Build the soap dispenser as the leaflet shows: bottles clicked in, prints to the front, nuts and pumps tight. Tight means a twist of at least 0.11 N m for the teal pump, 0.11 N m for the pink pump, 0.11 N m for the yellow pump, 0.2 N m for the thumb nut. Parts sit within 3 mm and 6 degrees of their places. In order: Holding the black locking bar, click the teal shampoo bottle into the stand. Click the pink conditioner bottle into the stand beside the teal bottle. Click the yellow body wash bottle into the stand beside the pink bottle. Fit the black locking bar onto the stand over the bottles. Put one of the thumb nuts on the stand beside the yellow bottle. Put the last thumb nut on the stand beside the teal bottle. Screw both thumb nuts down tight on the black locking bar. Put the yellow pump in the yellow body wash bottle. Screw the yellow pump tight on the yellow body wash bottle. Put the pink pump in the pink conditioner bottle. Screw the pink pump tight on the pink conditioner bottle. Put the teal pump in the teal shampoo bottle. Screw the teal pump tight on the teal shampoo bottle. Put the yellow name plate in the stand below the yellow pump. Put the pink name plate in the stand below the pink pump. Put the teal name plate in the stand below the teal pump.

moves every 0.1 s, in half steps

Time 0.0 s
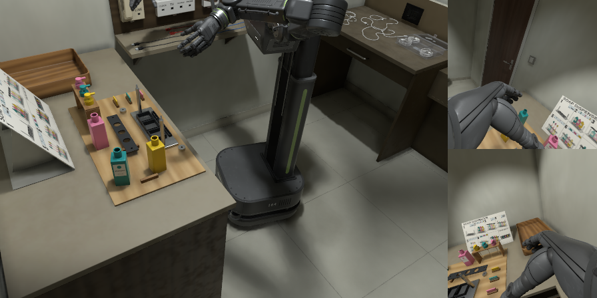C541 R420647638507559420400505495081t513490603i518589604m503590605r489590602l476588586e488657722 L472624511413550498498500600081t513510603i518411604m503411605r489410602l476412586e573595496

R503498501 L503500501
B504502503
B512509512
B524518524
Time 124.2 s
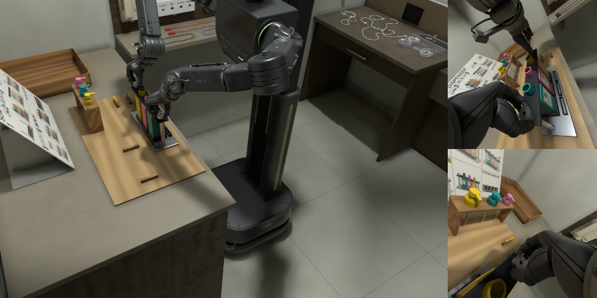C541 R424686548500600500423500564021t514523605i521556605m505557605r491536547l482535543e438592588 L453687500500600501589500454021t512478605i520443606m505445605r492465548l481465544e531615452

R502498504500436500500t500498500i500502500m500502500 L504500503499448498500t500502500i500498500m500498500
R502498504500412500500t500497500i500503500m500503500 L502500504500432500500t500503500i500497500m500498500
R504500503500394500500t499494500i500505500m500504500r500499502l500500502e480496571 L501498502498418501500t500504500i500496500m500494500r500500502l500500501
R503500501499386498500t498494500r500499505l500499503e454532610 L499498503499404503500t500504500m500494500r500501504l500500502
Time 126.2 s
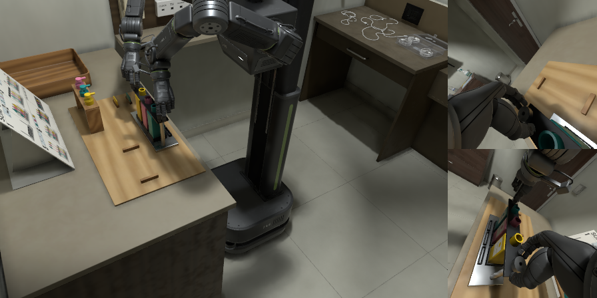C541 R424686548500600500501500400033t513516605i520562605m505562605r492534555l482533550e428617641 L453687500500600500477500597033t512483604i520438606m505438605r492467556l482467550e494594491

hold
hold
R502500499500502500500t500503500i500497500m500497500 L502500499500502500500t500497500i500504500m500503500
Rt500505500i500495500m500495500 Lt500495500i500506500m500505500
R502500499500504500500t500505500m500495500 L502500499500504500500m500505500
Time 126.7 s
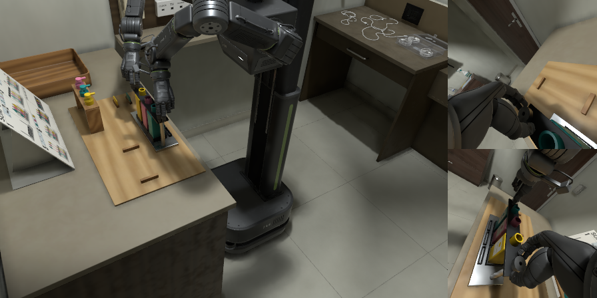C541 R424686548500600500501500400029t513519605i520560605m505560605r492534555l482533550e428618641 L453687500500600500477500597028t512481605i520441606m505440605r492467556l482467550e494594491

R504498498501508502500t500501500i500499500m500499500 L504498498500508500500t500499500i500502500m500501500
R504498500501522502500t501515496i500493498m500493497r500500499l500500499 L504498498500530500500t501486497i499508498m500507498r500500499l500500499e508488498
R504498500500540500500t503532487i498484495m500485494r500500498l500500498 L504498498500556500500t503472490i498515495m499513495r500500497l500500498
R504498500500558500500t506544474i497477490m499478489 L502498499500586500500t504465484i498519493m499517493e532484469
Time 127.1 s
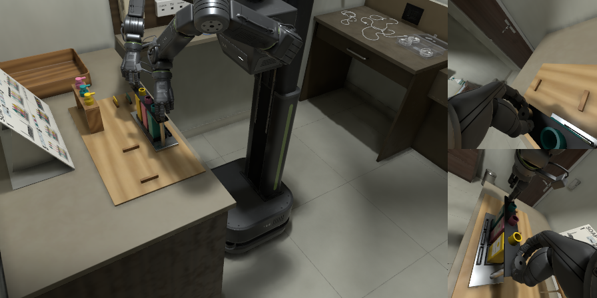C541 R424686548500600501493501400021t513523604i520556605m505556604r492534555l482533549e428616641 L453687500500600500487500599020t513478604i520445605m505444605r492467555l482467549e495592490

R504498498500570500500t505538479i497480492m499481491r500500498l501500498 L504498498500608500500t503470487i498515495m499513494l501500498e547504431
R503498496500582500500t505535482i498480493r500500498l501500498 L504498498500622500500t501476491i498511496m500510496r500500498l501499498e561514409
R501498497500594500500t503530486i501483495m497484494r500500498 L504498498503628501500t499483495i498507498m501507498r500500498e578534388
R499498498499604503500t501524490i501487496m500487495r500500498l500500498 L503500501503628501500t497487496i499506498m501504498r500500498l500500498e595562374
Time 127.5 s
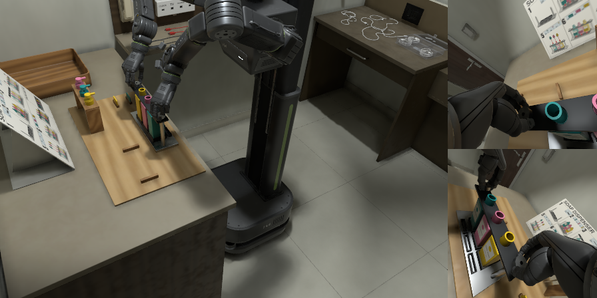C541 R424686548501600501446501416017t515525604i518555605m504555604r492534552l483533547e427618639 L452687500501600500557499582018t515476604i520447605m504446605r492467552l483467547e504593477

R500498500499610503500t499517494i500491497m501492497r500500498l500500498 L503500501501628502500t497491497i500504499m501503499r500500498l500500498e610592367
R502498499499606503500t498512496i499495498m501494498r500500498e485482407 L502500499501626502500t497493498i500503499m500502499r500500498e616608379
R502498499500602500500t497508498i499497499m500496499r500500498l500500498e494452392 L503498496499620503500t498496499e606588411
R501498502500604500500t498506498i499499499m500497499r500501498l500501498e509422374 L503498496499608503500i499502500m500502500r500499499l500499499e584560443
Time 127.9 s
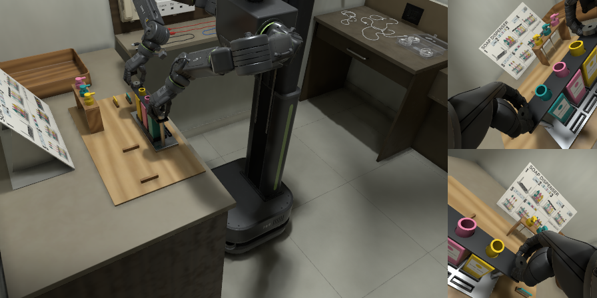C541 R424686548501600500407501464019t513524604i520554605m505556605r492534550l482533545e424615625 L453687501502600501598498522019t513477604i520446605m505444605r492467550l482467545e522608457

R502498504500610500500t500504499i499500500m500497499l500501499e527404359 L502498499500594504500t498497499i499501500m500501500r500498500l500499500e558536468
R500498504503618501500t501503499m500497499e546402353 L502498499502580504500t498497499r500499501l500500501e537522480
R500498504503620501500t501507498i500496499m500494498r500501500l500501501e559412357 L501498497501566502500t498498500r500500502l500500502e524518489
R502498504501608502500t501514496i499492498m500491497e562430378 L499498498501554502500r500500502l500501502e514518491
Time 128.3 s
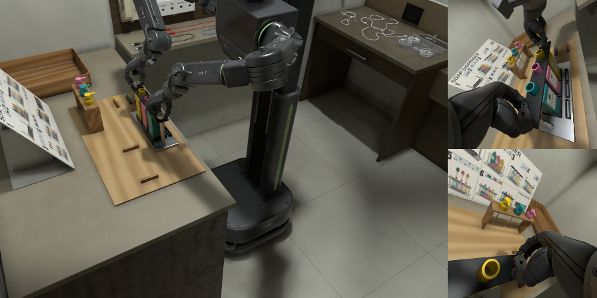C541 R424687548501600500405501530020t513523604i520556605m505557605r492535548l482534544e430599601 L453687500501600500596499472021t513478604i520445606m505444605r492466550l482466545e530613453

R502496504501590502500t501523491i499488496m500487495l500501500e557450405 L500498500501546502500t498495499i500503499m500502499
R502496504501556502500t502527489i498487496m499486494r500500499 L501498502503530501500t499495499
R502496504500528500500t501526490l500500499 Lt500496499m501500500
Rt501520494i498491498m499489496r500501499l500500499 Lt501498499
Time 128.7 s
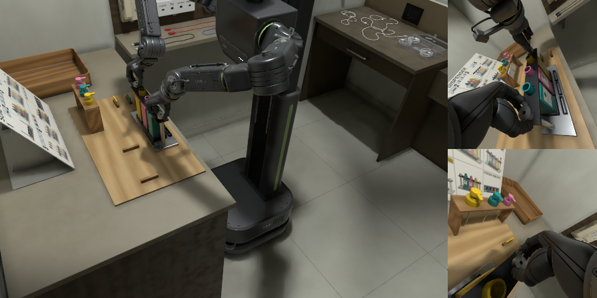C541 R424686548500600500424500565018t513525604i520554605m505556605r492535548l482535544e437593589 L453687500500600501588500453020t511477604i520444606m505445605r492465552l482467547e531615452

Rt500518494i498492498m500491497 Ll500500501
Rt500515495i499494498m500492497 Lr500500501
Rt499511497i499496499m500494498 Lt501495499i499505499m499501499
Rt499507498i499497499m500495498 Lt501491498i499507499m499503499r500500499l500499499
Rt499505499i499498500m500497499 L503498505t502489497i499508498m499504498r500500498l501499498
Rt499504499i500499500r500499501l500500501 L502498508t502489497m500504499
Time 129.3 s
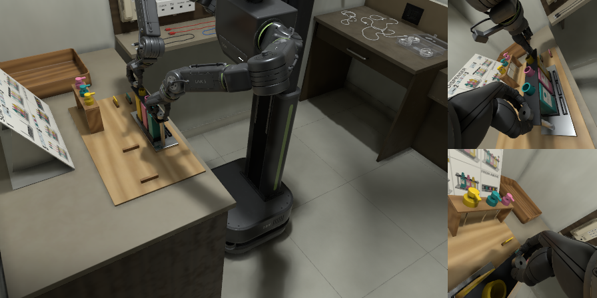C541 R424686548500600500425500566020t513523604i520555605m505556605r492536547l482535543e437593589 L453687500500600501588500452019t511477604i520445606m505445604r492465551l482466546e531615452

Rt499503499m500498499 Lt502490498i499507498m500503499r500500498l501499498
Rt499502499r500499502l501499502 Lt502491498i499506498m500502500r499500498
Ri500499499r500499503l501499502 Ll500500498
Rt499503499m500497499l501499502 Lt503491498i499505499m500501500r500499498l500500498
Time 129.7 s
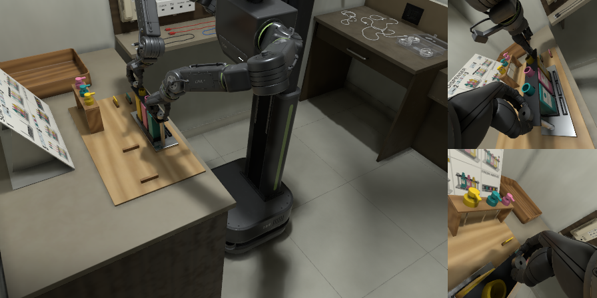C541 R424686548500600500425500566021t513523604i520556605m505557605r492535549l482534545e437593589 L452687500500600501588500452019t511478604i520446605m505446605r492465549l482465544e531615452

Rt499507499i499497499m500495499 Lt503493499i500504499m501500500
Rt500512498i499494499m500493498r499500499l500500499 Lt503495499i500503499m500499500r500499500l500500501
Rt500517495i498491498m500490496 L502498504r500500501
Rr500500498 Lr500500502
Rt500517495i499491498m500489496r500501498l500501499 Ll500501501
Rl500501499 Lm500501500
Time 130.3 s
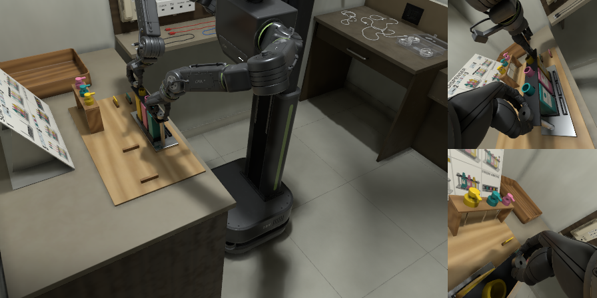C541 R424686548500600500425500566019t513524604i520555605m505556605r492535549l482534545e437593589 L452687500500600501588500452020t511478604i520445605m505445605r492465549l482466545e531615452

Ri499491497r500501498l500501499
Rl500501499
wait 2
Rt500512496i499494498m500493497 Lt502496500i499502500
R504500503500494500500t500504499i500498499m500498499 L503498505498494501500t501499500i500501500
R504500503500474500500t500499500i500501500m500501500 L503498505498478501500t500501500i500499500m500499500
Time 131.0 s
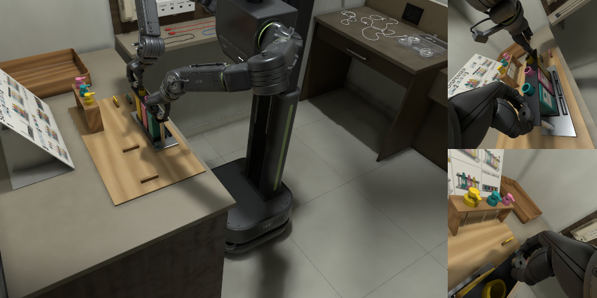C541 R424686548501600500424500565019t513524604i521555605m506556605r492536547l481535543e437593589 L452687500500600501588500453021t511479604i520445605m505445605r492465550l482467545e531615452

R504498503500450500500t500498500i500501500m500501500 L503498505499458498500t500501500i500499500m500498500
R502498504500422500500t499498500i500502500m500502500 L504500505499440498500t500502500i500498500m500497500
R501498502500402500500t499498500i500502500m500502500 L502498504500426500500t500502500i500497500m500497500
R501500502500390500500t499494500i500505500m500506500r500500501l500500501e475504583 L501498502499410503500t501504500i500495500m500495500r500500501l500500501
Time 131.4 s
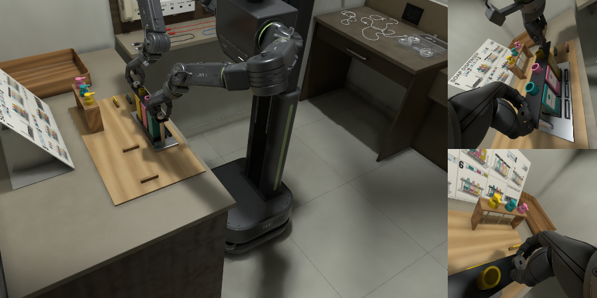C541 R424686548501600500405500531024t513521605i521557605m506558605r492536547l481535543e436591595 L453687501502600500598499482026t511480604i520443605m505442605r492465550l482467545e530616452

R503500501500386500500t499494500i499505500m500504500r500500503l501497503e453540617 L498498501499400503500i500495500m500495500r500501503l500501503
R503500501497384499500t500496500r500499503l500499503e442578649 L499498503499394503500m500497500r500502503e434508524
R501498502497384499500r500498505l501498505e448602663 L500498504500394500500t501501500r500501504l501500503e418478541
R498498505496388502500r500499503e466608657 L500498504500396500500r500501502e407444561
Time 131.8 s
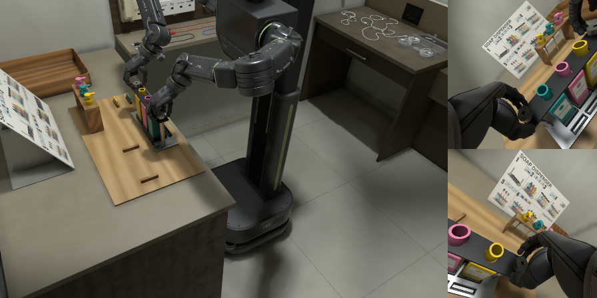C541 R425686548501600501404502471033t512516605i520562605m506562605r492535550l482534546e428600617 L453687500500600501594499534033t512483604i520438605m505438605r492466553l482467548e521617455

R498498505496392502500r500500503e485600637 L501498502498398501500r500500502e401418582
R500498504496402502500r500500502e498582609 L503498501497392499500l500500501e401406604
R499498503498410501500l500500501e506560579 L504498498497386499500e405404622
R499498503498422501500r500500502l500500501 L504498498497382499500e414410637
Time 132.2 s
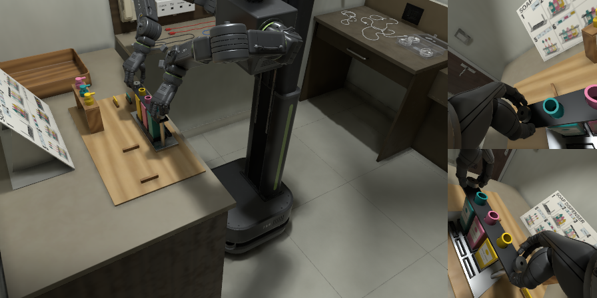C541 R425686548500600501445501416034t513516605i520562605m506562605r492534554l482533549e427614637 L453687501500600501549499587033t512484604i520438605m505438605r492466555l482467550e505603471

R498498501497432499500e505516529 L503496496497382499500e430432628
R500498500497442499500r500500501e502516519 L504496498499396498500e447458604
R501498497497446499500 L502496499499414498500e463480572
R504500498500450500500 L503496501500446500500
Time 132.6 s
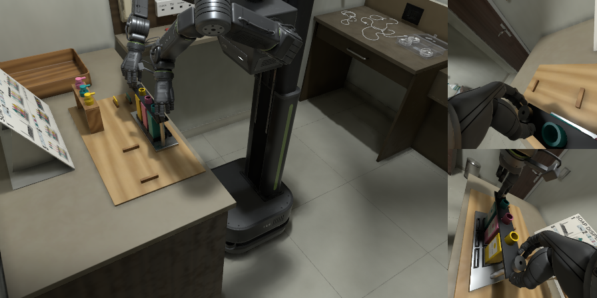C541 R424686548500600500480500402034t513516605i520562605m506562605r492534555l482533550e428617642 L453687501500600500489500599033t512484604i520438605m505438605r492466555l482467550e495593489

R504498498500454500500
R504498498500468500500 L504498498500492500500
hold
hold
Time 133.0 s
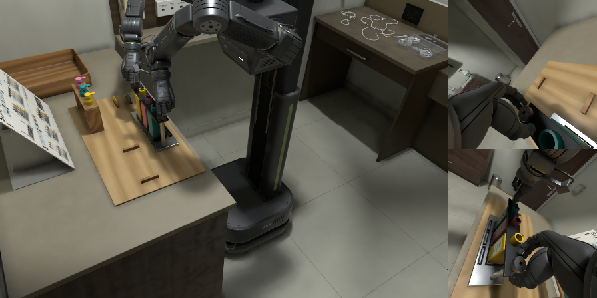C541 R424686548500600500501500400034t513516605i520562605m506562605r492534555l482533550e428618641 L453687501500600500477500597033t512484604i520438605m505438605r492466555l482467550e494593491

L503500501
hold
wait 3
L503500496
L502500495
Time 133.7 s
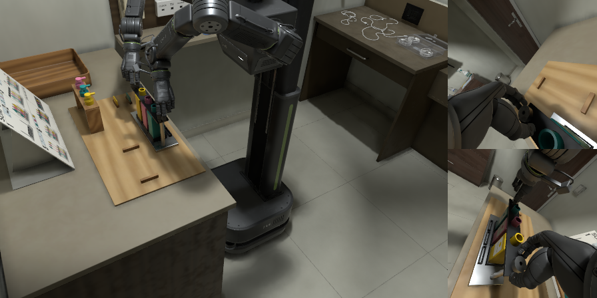C541 R424686548500600500502500400034t513516605i520562605m506562605r492534555l482533550e428618641 L453687501500600500477500597033t512484604i520438605m505438605r492466555l482467550e494593491

hold
hold
hold
R502498499500502500500t500502500i500499500m500498500 Lt500498500i500502500m500502500
Rt500505500i500496500m500495500 L504498498500502500500t500495500i500506500m500505500
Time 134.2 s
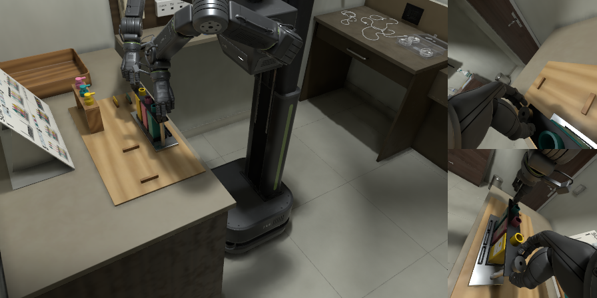C541 R424686548501600500501500400032t513517605i520562605m506562605r492534555l482533550e428618641 L453687500500600500477500597032t512483604i520439605m505438605r492466555l482467550e494593491

R502498499501504502500t500505500m500495500 L504498498500504500500
R504498498501508502500t500505500i500496500m500495500 L504498498500508500500t500495500i500505500m500505500
R504498498500522500500t500501500i500500501m500499500 L504500498500530500500t501494499i499503499m500503499
R504498500500540500500t501515496i499493499m499493498r500500499l500500499 L504500498500556500500t502478493i498511497m500510496r500500498l500500499
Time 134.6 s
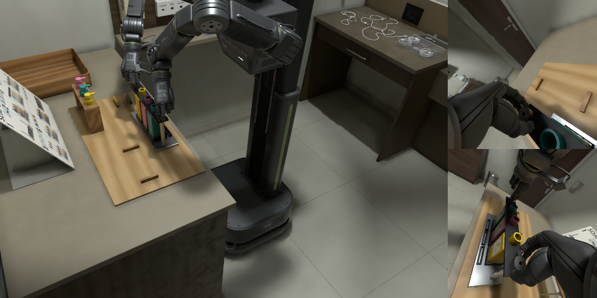C541 R424686548500600500493501400024t513521605i520558606m506557606r492534555l482533550e428617641 L453687500500600500488500599022t513479604i520444605m505444605r492466555l482467550e494593491

R504500500500558500500t503531487i498485495m499485493r500500497l500500498 L504500498500586500500t503472489i498513495m500511495l500500498
R504498498501570502500t505540479i498479492m499480490l501500498 L504498498500608500500r500500497l501500498e546502434
R503498496499582503500t505532484i498484494m499483492l501500498 L504498498501620502500t502472488i499514495m500510496l501500498e562512411
R503496496498592501500t506528488i498485495m499484493r500500498l501501498 L502498499503626501500t502474489i499513495m500509496r500500498l501499498e577536387
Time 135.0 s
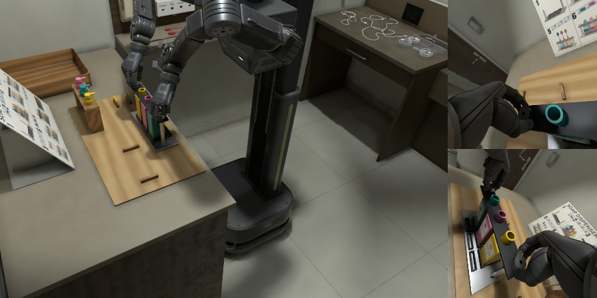C541 R424687549500600501453501412017t510525603i521555605m505555605r492534552l483533547e427618640 L453687500500600500548500588018t513477604i520445605m505446604r492466552l483467547e501592482

R503498496498604501500t507522492i497489497m498488496r500500498 L502498499503628501500t501478492i499510497m499507497r500500498l500500498e595564372
R501498497500610500500t506516495i498493498m500492497r500500498l500500498 L502498499501628502500t501483494i498508498m499505498r500500498l500500498e610592367
R503498496501608502500t505512497i499495499m500494498r500500498l500500498e484482404 L502498499501626502500t500489497i498506499m500504499r500500498l500500498e616608379
R503498496501602502500t504509498i499496499m500496499r500500498e493454391 L501498497499620503500t500493498i499504499m501502499r500500498e604588411
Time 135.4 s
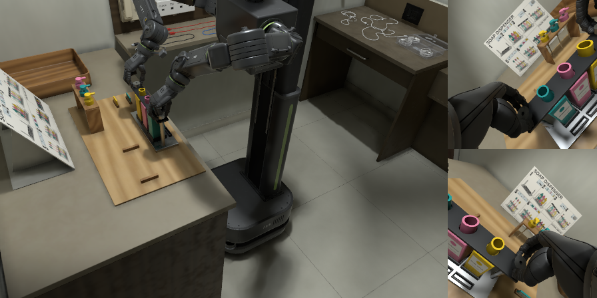C541 R424686548501600500413501450019t511524604i520555605m505555605r492534550l482533545e424618630 L453687501502600501592498539019t513476604i520445605m504444604r492466550l482467545e518604460

R502498499501604502500t504507498i499498499m500497499r500500498l500500498e509422372 L501498497499608503500t500495499i499503499m501501500r500500498l500499498e582560444
R503498501501610502500t504505499i499499500m500498500r500501498l500501499e527400355 L502498499502594504500t500496499i500502499r499499498e556534469
R501498502503618501500t504504499r499501499e544398349 L502498499502578504500t500492498i499504499m500502500e540526481
R501498502503620501500t504505499m501497499r499501501l500501501e555414357 L502498499503566501500t500487496i499507498m500505498l500499499e525524486
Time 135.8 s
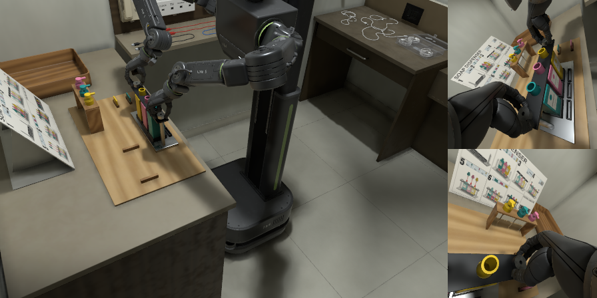C541 R424687548501600499402501521020t512523604i519557605m505555605r492535548l482534544e427603608 L453687500501600500597499476020t514477604i520444605m505444605r491466548l482466543e529613453

R503498501503608501500t504507499i500497499e559436380 L502500499501556502500t500479493i498511497m500510496r500499500
R503498501503590501500t503506499e554452404 L500500500501546502500t500478491i498513496m500511495
R502496499501558502500 L500498500501530502500t500476491i498515496m500513495r500499499
Li498515495r500499499
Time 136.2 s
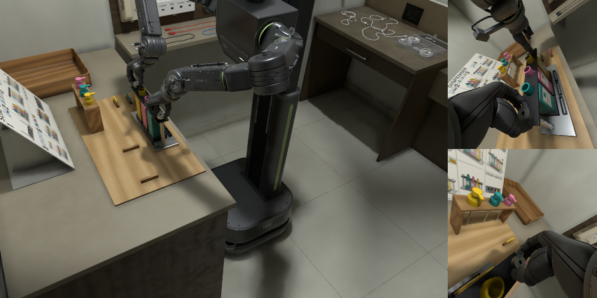C541 R424686548500600500423500564020t513523604i520557605m506556605r491535550l482535545e436594591 L453687500500600500588500453018t514476604i520445605m505444604r492465547l482465543e531615452

Rt502507498r500500499 Lt500477491i498514495
R501498502t503508498i499496499m499495498l500500499 Lt499481494i499511497m500509497
Rt503509498i499495499r500501498 Lt498486496i499507498m500506498
Rt503511498m499494498l500500498 Lt497491498i499505499m500504499
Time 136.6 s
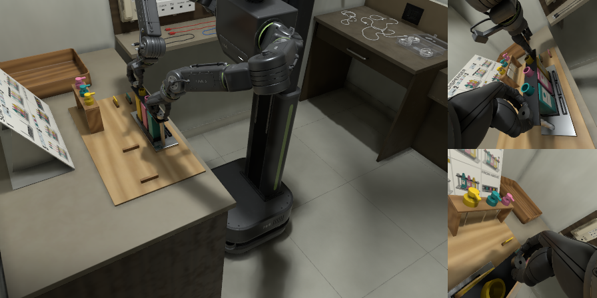C541 R424686548500600500425500566020t513523604i519556605m505555605r491536548l482535544e436594590 L453687500500600500588500452019t514476604i520445605m505444605r492464547l482465543e531615452

Rt501505499i500498499m500497499l500500499 Lt499495499i499503499m500502499
Rt500499500i501500500m501501500r500499501l500500501 L501500502499496498500t500499500i500501500m500501500
R500498500502486499500i500501500m501502500r500499501 L503500501499486498500t500500499i500500499m500500499
R500498500500464500500t500498500i500502500m501503500e502488510 L503500501499468498500t500501500i500499500m500499500
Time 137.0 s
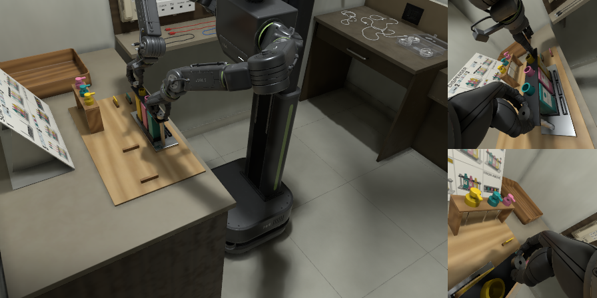C541 R424686548500600500422500562023t512522605i520557605m505557605r491535549l481535544e436594590 L453687500500600500590500456022t514478604i521444605m505443605r492464547l482465543e531614452

R501500502500436500500t500498500i500503500m500503500 L503500501500448500500t500502500i499498500m500498500
R503500501500412500500t500497500i500503500m500503500 L500500500500432500500t500503500i499498500m500498500
R504500503500394500500t500496500i500503500m500504500 L501498502500418500500t500505500i499495500m500495500r500500502l500501503
R504498503499386498500r500500502l500500501e463522606 L499498503501406502500t499504500m500496500r500501503
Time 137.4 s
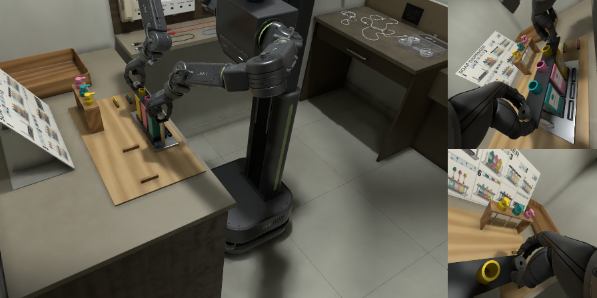C541 R424686548500600500401500514030t512518605i520561605m506561605r491535549l481535545e436590596 L453687500501600500600499495029t514482604i520440605m505440605r492464548l482466544e530616452

R505498502499384498500r500500503l500500502e445562641 L499496503499396503500i500497500r500502506l500502505
R504498503497384499500i500501500r500500503l501498503e441598662 L497498504499394503500e426496530
R500500504498386501500r500500503e457610662 L498498505498394501500r500500503l500500503e408460550
R497500504498388501500l501500502e477606648 L500498504500398500500r500500503l500500501e401430571
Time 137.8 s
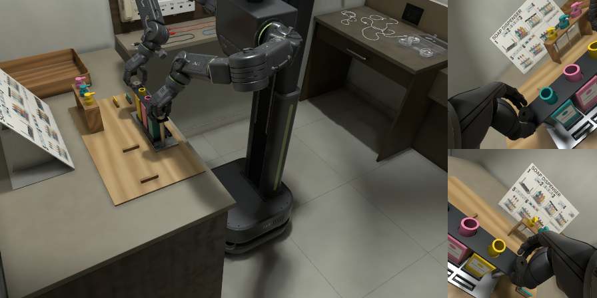C541 R425686548501600501415502448032t512517605i520562605m506562605r491535552l482533548e427603621 L452687500500600501584499554033t513483604i520438605m505438605r492466553l482467548e519616456

R497498504498396501500r500500502l500500501e494594624 L504498503499394498500r500500502l501500501e399410591
R499498503496406502500l500500501 L504498500497390499500l501500501e402404612
R499498503496416502500r500500501l500500501e509540562 L505498497497384499500r500500501e407406632
R501498502497428499500r500500501e507526539 L505498496497380499500l500500501e421422632
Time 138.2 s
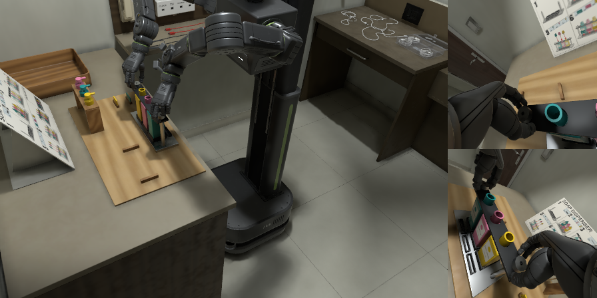C541 R424686548500600501451501413032t512517605i520562605m506562605r491535554l482533549e427614638 L453687500500600501542499591033t513483604i520438605m505438605r492466555l482467549e503601473

R500498500497438499500l501500501e503524525 L503496496497388499500e438448613
R499498498497444499500r500499501e501520515 L503496501499402498500e453470593
R502500499498448501500 L503496501499430498500
R504498498500452500500 L503498501500460500500
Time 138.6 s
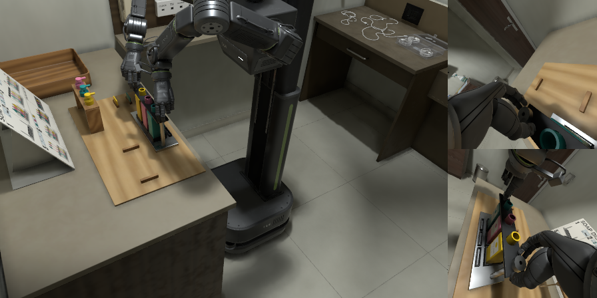C541 R424687548500600500488500401032t512517605i520562605m506562605r492534555l482533550e428618642 L453687500500600500480500598033t513483604i520438605m505438605r492466555l482467550e494594490

R504498498500462500500
R504498498500476500500
hold
hold
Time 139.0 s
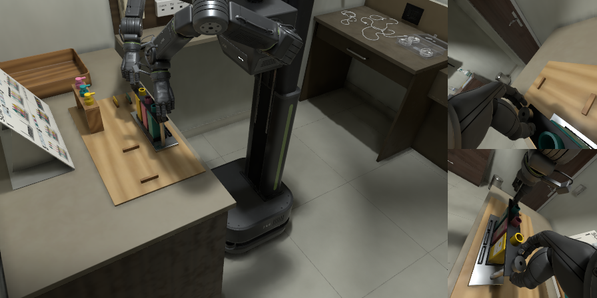C541 R424686548500600500502500400032t512517605i520562605m506562605r492534555l482533550e428619642 L453687500500600500477500597033t513483604i520438605m505438605r492466555l482467550e494594491

hold
hold
R504498498500502500500t500503500i500498500m500497500 L502498499500502500500t500497500i500503500m500502500
Rt500505500i500496500m500495500 L502498499500504500500t500495500i500505500m500505500
R504498498500504500500t500505500 Li500505500
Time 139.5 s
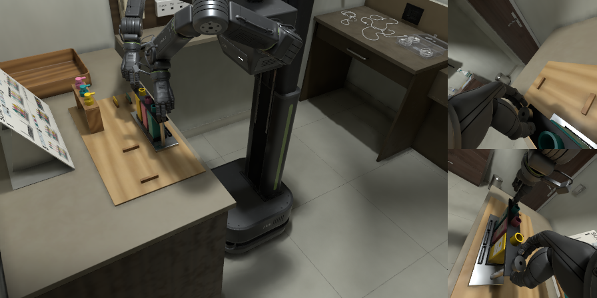C541 R424686548501600500501500400028t512519605i520560605m506560605r492534555l482533550e428619642 L453687500500600500478500597029t513481604i520440605m505440605r492466555l482467550e494594491

R504498498501508502500t500504500i500496500m500496500 L504500498500508500500t500496500i500504500m500505500
R502498499501524502500t501505499i500499500m499498499 L504500498500528500500t501487497i499507498m500506498r500500499e508488498
R502500499501542502500t502522493i499491498m499490496r500500498l500500499 L504500498500556500500t503469487i498515495m499514494r500500498l500500498
R504500500500558500500t503529488i499488496m499488494l500500498 L504498498500586500500t505461479i498519492m499518491e531484468
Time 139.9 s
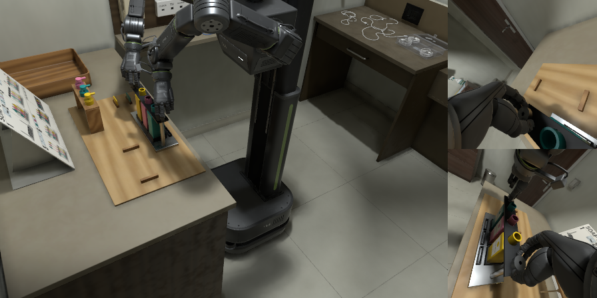C541 R424687549500600501489501401021t512523604i520556605m505556604r492534555l482533550e428618642 L452687500500600500492500600019t514477604i519446604m505445604r492466555l482467549e495592491

R505498497500570500500t503522492i499491497m500491496r500500497 L504498498500608500500t503464482i498516494m499515493r500500497l501500498e548502429
R505498496500582500500t504521492i499490497m500490496l501500498 L503498496500622500500t502467484i498516494m500515493l501499498e563512409
R505498496498594501500t505522492i498489497m500489496r500500498l501500498 L503498496503628501500t500472488i498513496m500512495r500500498e579532390
R503498496499604503500t505523491r500500498 L504498498503630501500t498479492i499509498m500508497r500500498l500500498e595562374
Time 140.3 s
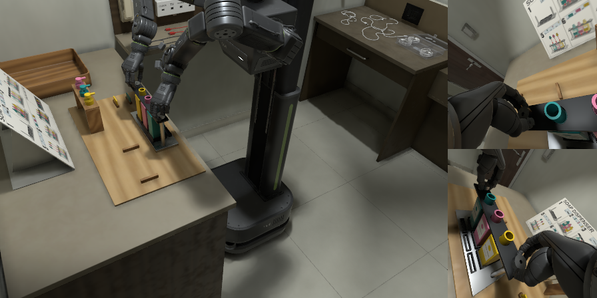C541 R424687549501600501446501416018t511525604i520556605m505555604r492534552l483533547e427619639 L452687500501600500557499582017t515476604i519447604m506446604r492466552l483466547e504593477

R503498496499610503500t505522491i498490497r500500498l500500498 L502498499501628502500t497485495i499505499m499505499r500500498l500500498e610590367
R503498496501606502500t504518494i499493498m500492497r500500498l500500498e483480407 L502498499501624502500t497489497i499504499m500503499r500500498e614606380
R503498496500600500500t503514495i499495498m500495498r500500498e492452393 L503498496499620503500t497493498i500502499m500502499r500500498l500500498e603586414
R501498497500602500500t503511497i499496499m500496499r500501498l500500498e507418373 L502500495500608504500t498495499i500501500r500499498e586564442
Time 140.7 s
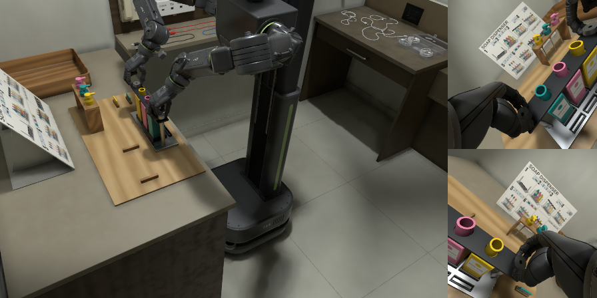C541 R424687548501600500407501464019t511524604i520556605m505555604r492534550l482533545e424617625 L453687501502600500597498522019t513477604i520446605m505444605r492466550l482466545e522608457

R502498499501610502500t504509497i500498499m500497499r500501498e527398355 L502500495502596504500t498496499m500501500l500499499e561544465
R500498500504618503500t504511497i500496499m500495498l500501499e546396348 L500498496502580504500i500501500l500499500e538530478
R500498500504620503500t505518494i499492498m500492497r500501499e558410356 L500498496501566502500t498494499m500502500r499499500e525524486
R500496500503610501500t504523491i498489497m499489496e561430376 L499498498501554502500t498495498
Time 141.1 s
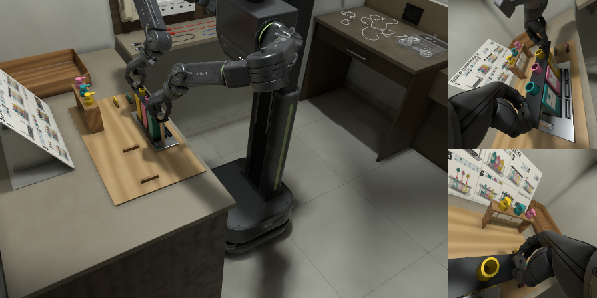C541 R424687548501600500404501529019t512524604i520556604m505555604r492535548l482534543e430600601 L453687500501600500596499472020t513477604i520445605m505444605r492465548l482465544e530614452

R501496502501590502500t505529488i498487496m499487495l500501499e555448406 L500500500501546502500t498495499r500500501l500500501
R500496500501558502500t505528488r499501499 L498500501501530502500t498497499m500502499
Rt505528488i499485496m500487495 Lt498495499i499503499m500503499r500500501
Rt504525490i499487496m500488496e507494488 Lt498490497i499505498m500504498
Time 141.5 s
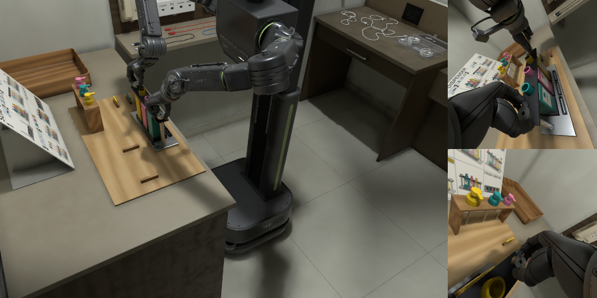C541 R424687548500600500424500565018t512525604i520556605m504554604r491536547l482535543e436594589 L453687500500600500588500452020t514477604i520445605m505444605r492465549l482465545e531615452

Rt504521493i499490497m500490497 L500498500t498488497i499506498m500505498r500499499l500500499
Rt503515496i499493498m500494498 Lt499486496i499506498m500505498r500499498
Rt503511497i499495499m501496498 Lt499482495i499508498m500507498l500500498
Rt501506498i499498499m500498499 Lt499491498i499504499m500504499r500500499l501500500
Rt500501500i500499500m500499500 L500498500500498500500t500501500i499500500m499500500r500501501l500500501
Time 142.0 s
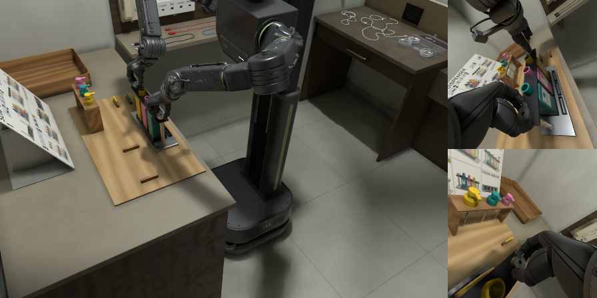C541 R424686548500600500424500565019t513523604i520556605m505555605r491536547l482535543e437593589 L453687500500600500588500452019t514476604i520445605m505445605r492464548l482465543e531614452

R500498500499486498500t500500499i500501500m499500500 L500500500500488500500t500502500i500499500m500499500
R501498502499464498500t500499500i500501500m500501500 L500500500500468500500t500502500i500498500m500498500
R501500502500436500500t500499500i500502500m500502500 L502500499499448498500t499502500i500498500m500497500
R503500501500412500500t500498500i500503500m500503500e499480540 L503498501500432500500t499503500i500497500m500497500
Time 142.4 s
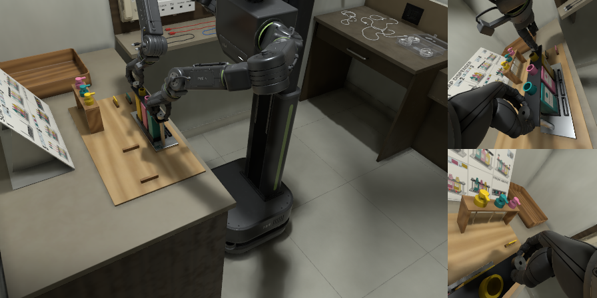C541 R424687548500600500414500551023t512521604i520557605m504556605r491536547l482535543e437592591 L453687500501600500594499466024t514479604i520443605m505442605r492465549l481465545e531615452

R503498501500394500500t500494500i500506500m500506500r500499503l500499503e485494567 L501498502500418500500t500504500i500497500m500497500
R503498501500386500500t500495500i500504500m501506500e462522604 L501498502501406502500t500503500i500497500
R504498503500384500500i500502500m501504500r500499506l501498505e445562636 L499498503499396503500i500499500r500500501
R502500504497384499500m501501500r500499504l500500503e444592659 L498498505499394503500i500499500m500499500r500501502l501501502e426498530
